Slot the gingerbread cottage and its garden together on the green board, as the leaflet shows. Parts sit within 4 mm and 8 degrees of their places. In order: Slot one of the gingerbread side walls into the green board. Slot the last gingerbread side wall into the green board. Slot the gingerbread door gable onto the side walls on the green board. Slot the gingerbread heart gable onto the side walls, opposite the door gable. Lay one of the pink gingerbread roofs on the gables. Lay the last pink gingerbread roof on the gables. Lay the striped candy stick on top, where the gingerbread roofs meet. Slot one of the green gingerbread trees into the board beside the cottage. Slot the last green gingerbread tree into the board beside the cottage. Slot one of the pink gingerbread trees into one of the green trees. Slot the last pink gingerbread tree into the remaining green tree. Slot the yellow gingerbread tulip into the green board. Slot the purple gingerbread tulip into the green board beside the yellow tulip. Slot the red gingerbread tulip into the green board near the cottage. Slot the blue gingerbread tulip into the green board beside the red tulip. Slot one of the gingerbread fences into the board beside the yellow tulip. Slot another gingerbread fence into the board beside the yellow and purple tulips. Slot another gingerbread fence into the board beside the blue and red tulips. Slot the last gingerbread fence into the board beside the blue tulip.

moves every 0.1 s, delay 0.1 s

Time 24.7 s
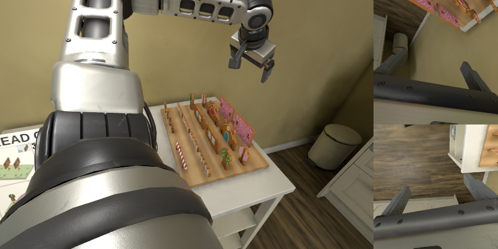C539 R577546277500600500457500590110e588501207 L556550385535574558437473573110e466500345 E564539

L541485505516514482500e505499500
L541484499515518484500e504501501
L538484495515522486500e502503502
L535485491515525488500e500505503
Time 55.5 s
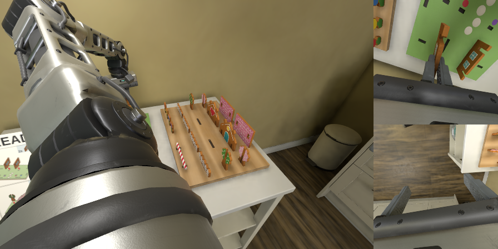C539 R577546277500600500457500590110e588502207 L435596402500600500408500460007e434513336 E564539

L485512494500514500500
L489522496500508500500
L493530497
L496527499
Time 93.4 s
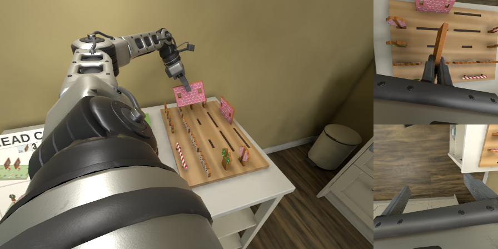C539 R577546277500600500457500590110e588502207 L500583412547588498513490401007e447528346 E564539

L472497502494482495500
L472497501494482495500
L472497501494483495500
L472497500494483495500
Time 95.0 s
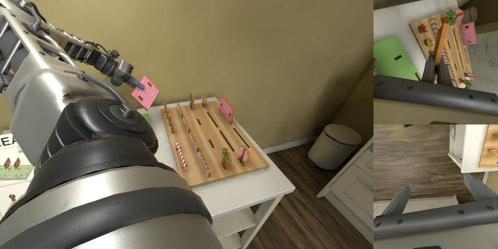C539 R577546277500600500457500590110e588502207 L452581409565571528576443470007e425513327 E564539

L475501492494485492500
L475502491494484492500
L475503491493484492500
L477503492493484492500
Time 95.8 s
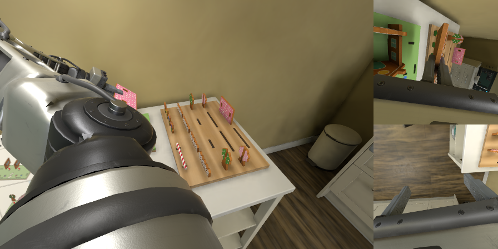C539 R577546277500600500457500590110e588502207 L432585402564562545563424515007e417516318 E564539

L493529497
L495525498
L495517498
L496509499
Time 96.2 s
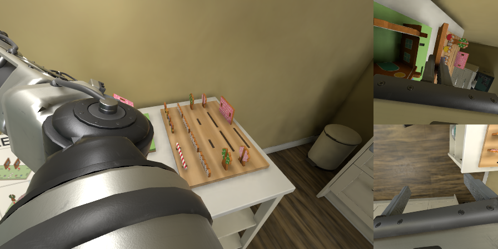C539 R577546277500600500457500590110e588502206 L429596401564562546562423518007e417523320 E564539

L498504499
L499501499
L499500500
hold
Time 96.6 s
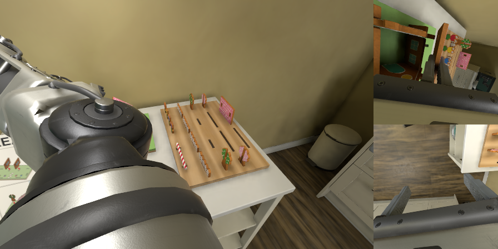C539 R577546277500600500457500590110e588502206 L428598400563562546562424518007e417524320 E564539

L500500500500499499500
hold
hold
hold
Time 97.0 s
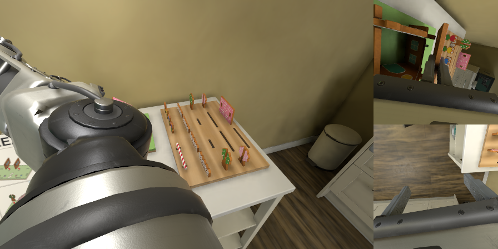C539 R577546277500600500457500590110e588502206 L428598400564562546561423519007e416524320 E564539

L500501499500501500500
L500502498
L499503498
L498503498
L497503499
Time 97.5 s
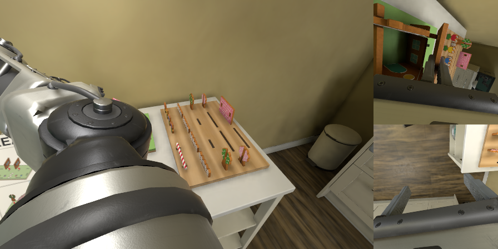C539 R577546277500600500457500590110e588502207 L427599400564562546561423518007e416525320 E564539

L497503499
L498503499
L497504499500500500500
L496505499
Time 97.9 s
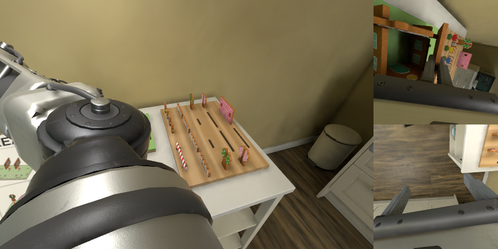C539 R577546277500600500457500590110e588502207 L426601399564562546561423518007e416527320 E564539

L497504500
L498503499
L498503499
hold
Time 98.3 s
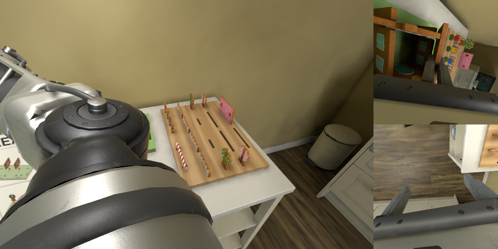C539 R577546277500600500457500590110e588502207 L425602399564561546561423518007e416528320 E564539

hold
hold
L499502500500500500517
hold
hold
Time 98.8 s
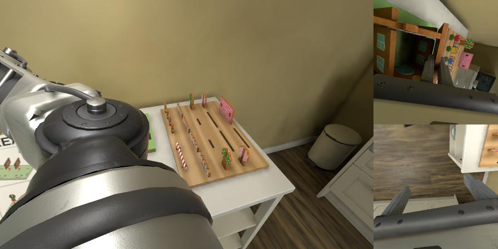C539 R577546277500600500457500590110e588502207 L424603399564562546561423518024e416529320 E564539

hold
L496495497
L489489492
L485479489
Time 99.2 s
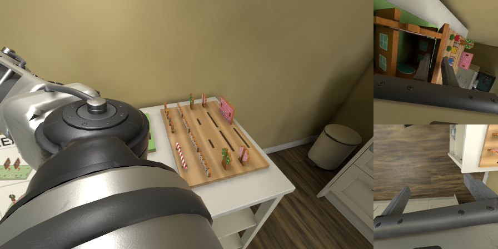C539 R577546277500600500457500590110e588502206 L422600397564562546561423518024e415527318 E564539

L486468490
L490464499501500501500
L496464512501498502500
L500474522503494504500
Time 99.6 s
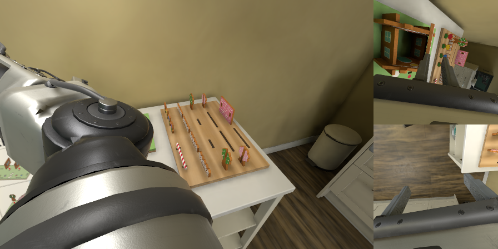C539 R577546277500600500457500590110e588502207 L418586397562562547562424518024e415518316 E564539

L500489526506490508500
L498502528507488510500
L498509532507487510500
L500513536507486511500
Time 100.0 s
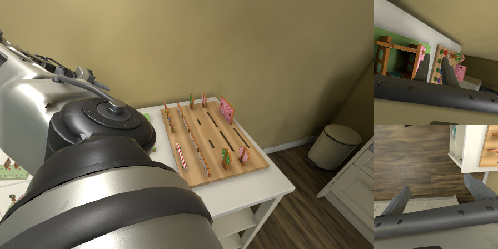C539 R577546277500600500457500590110e588502207 L417585410545564562569431522024e417514317 E564539

L501513536508486511500
L503512534508486511500
L506511532507487511500
L513511533507488510500
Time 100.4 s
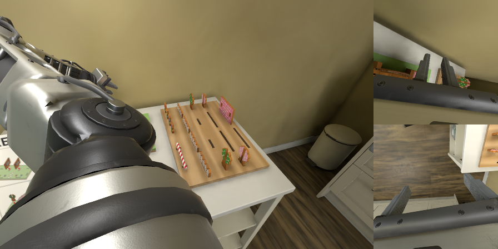C539 R577546277500600500457500590110e588502207 L419590425520562576574440530024e420518323 E564539

L523512538506490507500
L533512537505492506500
L540510531505492506500
L545507525505493505500
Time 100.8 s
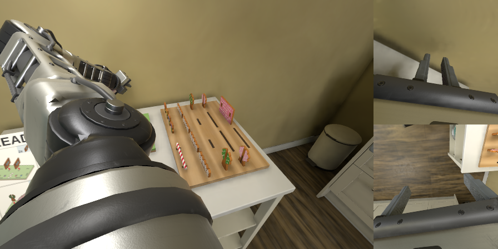C539 R577546277500600500457500590110e588502206 L432595440503557582576445535024e429524334 E564539

L549505520503494504500
L550506515501495504500
L551506510500496504500
L553504507499496503500
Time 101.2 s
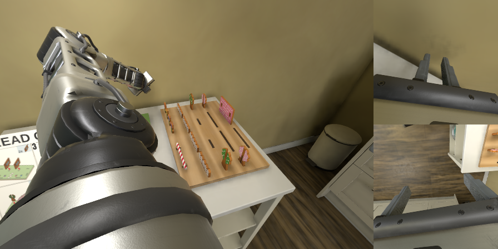C539 R577546277500600500457500590110e588502206 L454597447493554584576449540024e441528343 E564539

L553503503498497503500
L553503499497498503500
L553502495496499503500
L553501492495500503500
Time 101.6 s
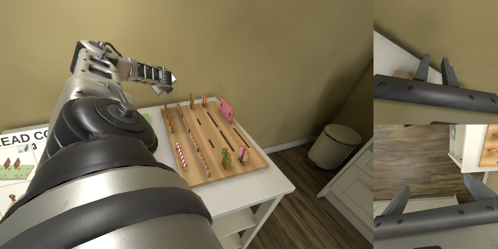C539 R577546277500600500457500590110e588502207 L478599447488558580577454545024e450535348 E564539

L553500489495500503500
L552500486494501503500
L552499483493503504500e524506506
L551498480492504504500
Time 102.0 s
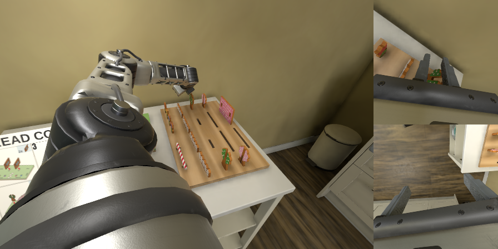C539 R577546277500600500457500590110e588502207 L501599440486565575580463547024e461540351 E564539

L550497477491504504500
L548498474490504504500
L546497471491505504500
L545495469491506504500
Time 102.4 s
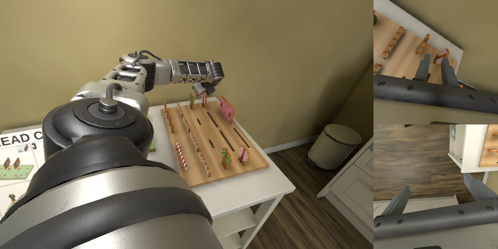C539 R577546277500600500457500590110e588501207 L523597429486574566585475546024e472542353 E564539

L544494467490508505500
L543494465489509506500
L541494464488509506500
L537496466488510506500e529496499
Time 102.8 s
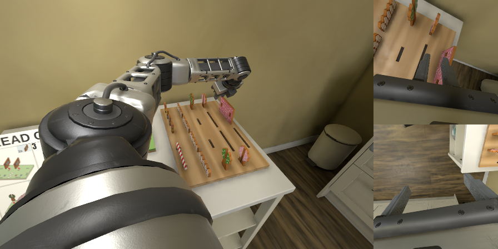C539 R577546277500600500457500590110e588501207 L542594413487583555592489537024e484542353 E564539

L532499469488510506500
L526508475491508504500
L520521482496504502500
L512525489
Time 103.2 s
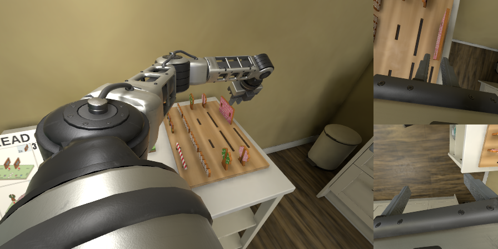C539 R577546277500600500457500590110e588502207 L554598402487588545596500527024e494543351 E564539

L505521495
L501513499
hold
hold
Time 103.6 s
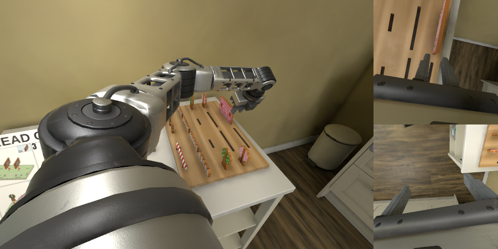C539 R577546277500600500457500590110e588502207 L555604401487588545596500527024e495546350 E564539

L500500500
hold
L499503501
L498510504
L498515507499500500500
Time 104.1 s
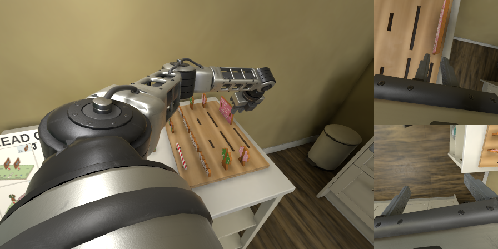C539 R577546277500600500457500590110e588502207 L555606402487588546596500527024e495546350 E564539

L498517508
L497516508
L498512506
L499507504
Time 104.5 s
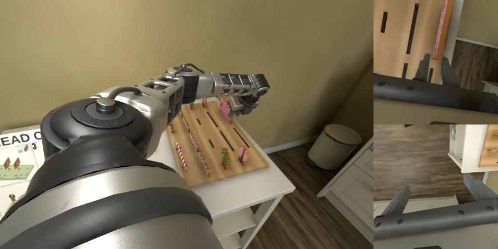C539 R577546277500600500457500590110e588502206 L554613405487589545596500527024e497549349 E564539

hold
hold
L500500500500500500476
L500500500
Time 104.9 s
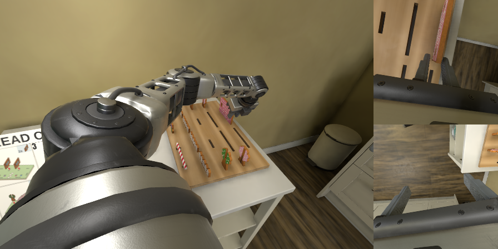C539 R577546277500600500457500590110e588502207 L554614405487589545596500527007e498549349 E564539

hold
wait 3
L500490500
L499479499
L491469498
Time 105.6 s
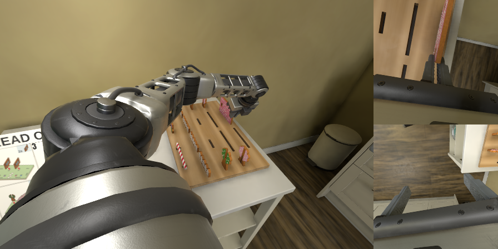C539 R577546277500600500457500590110e588502206 L554611405487589545596500527007e496548350 E564539

L481465497
L468469495500500502500
L459477493499500505500
L453484491497500509500
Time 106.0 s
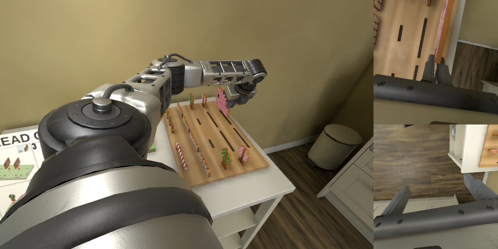C539 R577546277500600500457500590110e588502207 L543597403486588545596502527007e482542353 E564539

L449488490496500513500
L447491490496500513500
L446493490497499511500
L445493490497499510500
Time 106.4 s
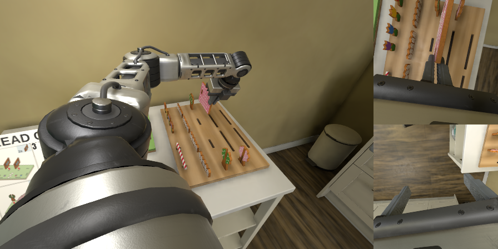C539 R577546277500600500457500590110e588502207 L521592399471587541595519527007e467538352 E564539

L446493490497500509500
L446493490497500509500
L446492489497500510500
L446492489497499510500
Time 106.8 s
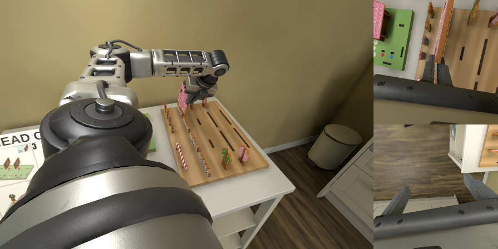C539 R577546277500600500457500590110e588502207 L497589395459584537591533526007e450534348 E564539

L446492490497499509500
L446491490497500509500e467491482
L447491490497500509500e469491480
L447492490498500509500e472489479
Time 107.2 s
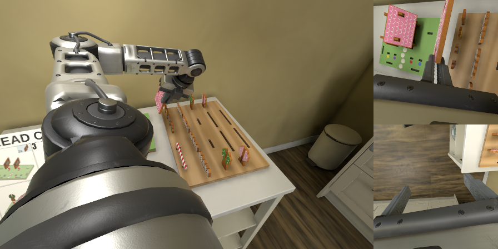C539 R577546277500600500457500590110e588501207 L473585390448579533585546524007e436528340 E564539

L446492490498500510500e474489478
L447491490497500510500e473489475
L447491490497500509500
L447492490498500510500
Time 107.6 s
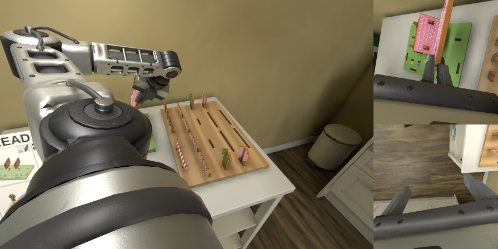C539 R577546277500600500457500590110e588502206 L449582386437572530578559522007e424523329 E564539

L447493490497499511500
L451495491496499513500e489489483
L456499492496500514500
L461506493498500509500
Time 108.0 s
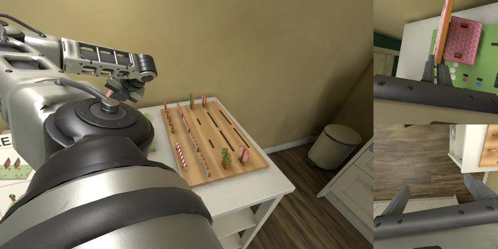C539 R577546277500600500457500590110e588502207 L427579382425561527566573519007e419518321 E564539

L465512494
L471521494e494499490
L479528495e497504497
L488531498e501509505
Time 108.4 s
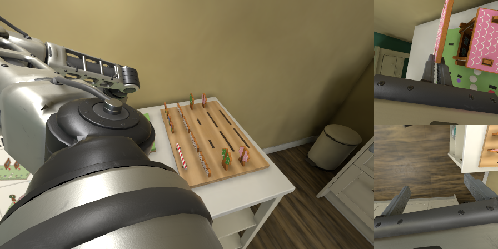C539 R577546277500600500457500590110e588502207 L412587379422557526562576518007e417516318 E564539

L496530500
L501523501
L504515501
L504508501
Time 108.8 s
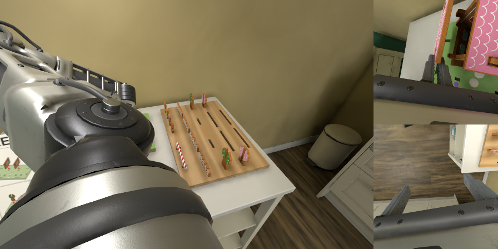C539 R577546277500600500457500590110e588501206 L410598379422557526562576518007e419520322 E564539

L503504500
hold
L501500500
hold
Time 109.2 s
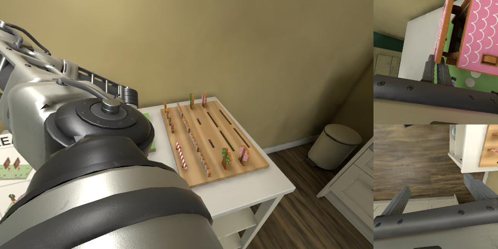C539 R577546277500600500457500590110e588501207 L411600379422557526562576518007e420520323 E564539

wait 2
L501500500500500501500
L502501500501500502500
L502502501
L503503501
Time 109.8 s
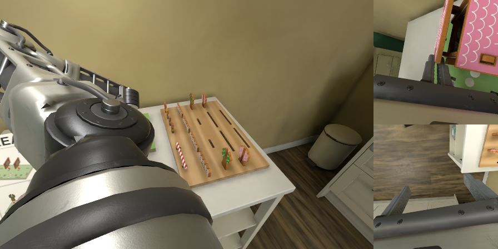C539 R577546277500600500457500590110e588501207 L412600379421556526561577519007e421521325 E564539

L503504501
L503504501
L504504501
L504504501
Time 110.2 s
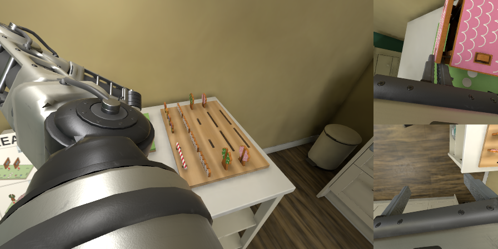C539 R577546277500600500457500590110e588501207 L413602380421556526561577519007e422522326 E564539

L503504501
L503504501
L503503501
hold
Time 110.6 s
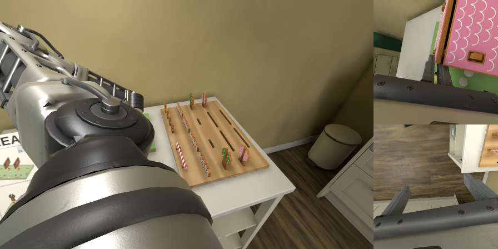C539 R577546277500600500457500590110e588501207 L415603380421556526561577519007e423523328 E564539

hold
L501501500500501500517
hold
hold
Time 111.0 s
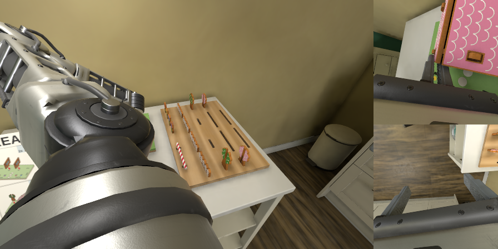C539 R577546277500600500457500590110e588501207 L415604380421556527561577519024e423523328 E564539

hold
L500499500
L505496498
L511492496
L515489495e498501498
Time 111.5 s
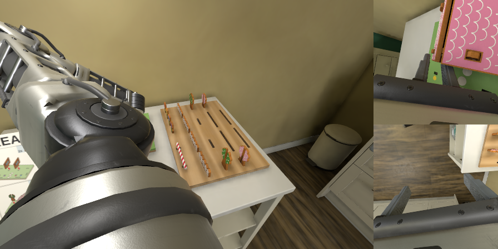C539 R577546277500600500457500590110e588501206 L417603379422556527561577518024e423522328 E564539

L517488494e499501499
L514490495e500501500
L509493497
L505497498
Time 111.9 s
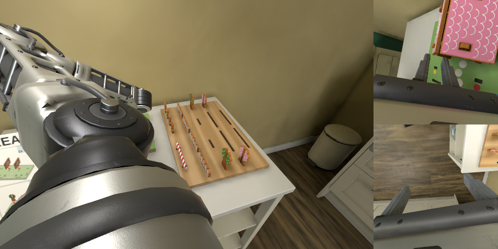C539 R577546277500600500457500590110e588502207 L423598377421556527561577518024e422523327 E564539

hold
L500500500
hold
hold
Le505494504
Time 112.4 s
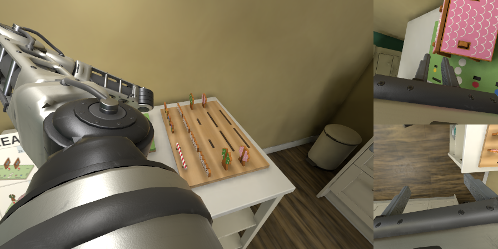C539 R577546277500600500457500590110e588502207 L424598377421556527561577518024e422523327 E564539

Le509488507
Le511486508
Le510488507
Le511488507
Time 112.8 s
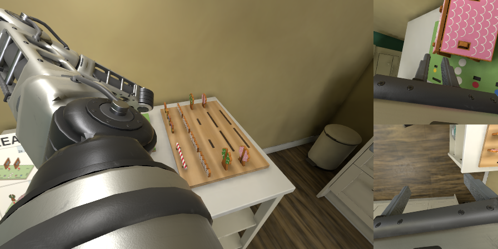C539 R577546277500600500457500590110e588502207 L424598377421556527561577518024e426517330 E564539

Le512487507
Le512489507
Le511490506
Le512489506
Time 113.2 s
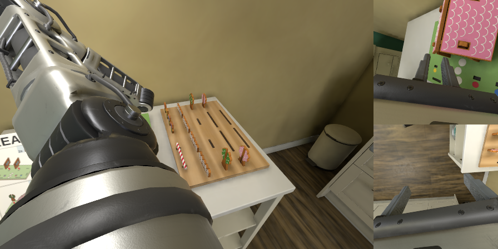C539 R577546277500600500457500590110e588502207 L424598377421555527561577519024e431512333 E564539

Le514489507
hold
hold
hold
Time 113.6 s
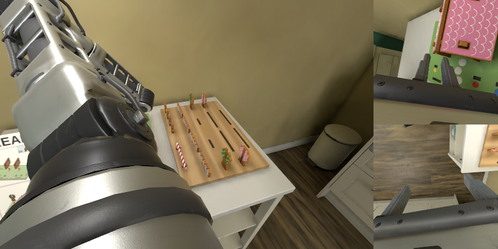C539 R577546277500600500457500590110e588502207 L424598377421556527561577518024e435509335 E564539

L506491498
L513483496
L520487494498499495500
L525496492497497490500
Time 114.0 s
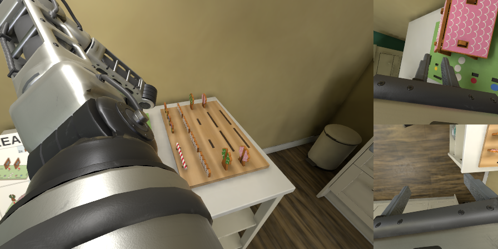C539 R577546277500600500457500590110e588502207 L429593375423558526563575518024e434507333 E564539

L529502491497496486500
L533506490497496484500
L538509488497496482500
L543511486496496482500
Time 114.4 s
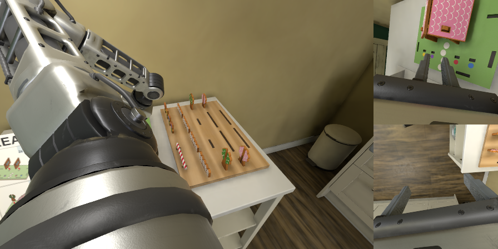C539 R577546277500600500457500590110e588502207 L444595371438576519578559519024e431507331 E564539

L545511486496496482500
L546511486496496482500
L546511486496497482500
L545511486496496482500
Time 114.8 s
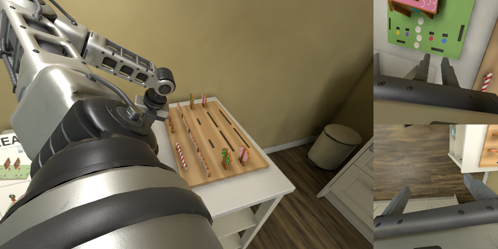C539 R577546277500600500457500590110e588502207 L464600364460591511590537521024e431511332 E564539

L542510487496496482500e498512503
L537509489496496482500
L531509490496496482500
L527509492497496483500
